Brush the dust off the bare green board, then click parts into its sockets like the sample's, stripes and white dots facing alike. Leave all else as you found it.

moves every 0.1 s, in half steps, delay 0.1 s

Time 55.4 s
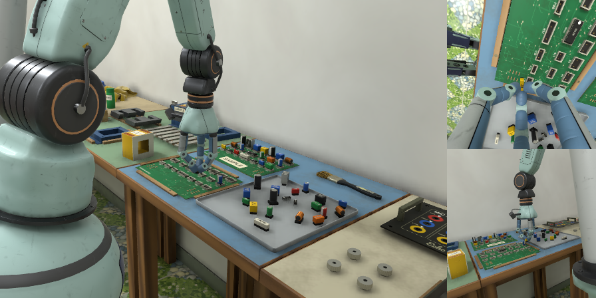C518 R485586482499600503591500542003t500490647i510506646m494503646e467451436

R440502598505520503500
R440502596504520501500
R442502594504520501500
R443506591502518502500
R450516582502516502500
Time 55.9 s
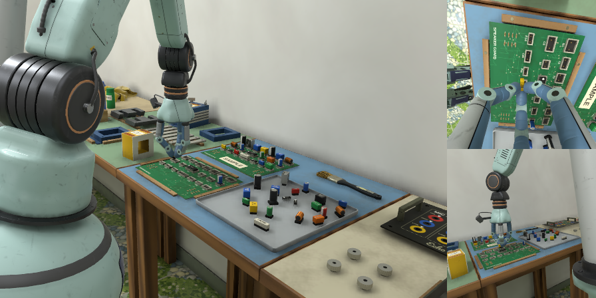C518 R469586508498600505597500525003t500491646i509506647m494504646e462457450

R459526568504514501500
R473532543504508501500
R487530521502504502500
R495518507
hold
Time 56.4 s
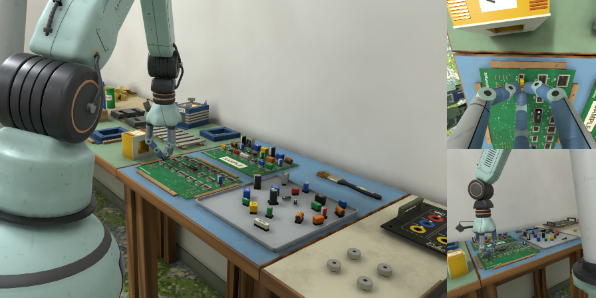C518 R462593518498600507598501517003t500491646i509506647m494504646e460464459

hold
hold
R502504498504498497500
R501508496505496495500
R500506498
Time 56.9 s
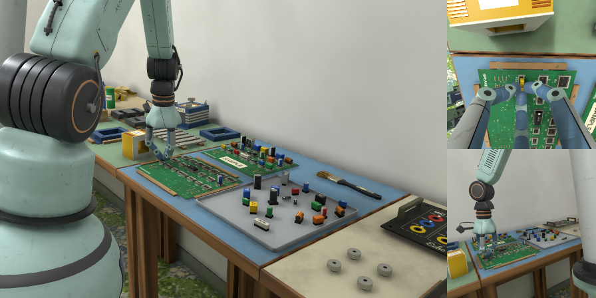C518 R462594518499600509598499519003t500491646i509506647m494504646e460463459

R500506498
R500506500500500498500
R500506500
hold
R500502500
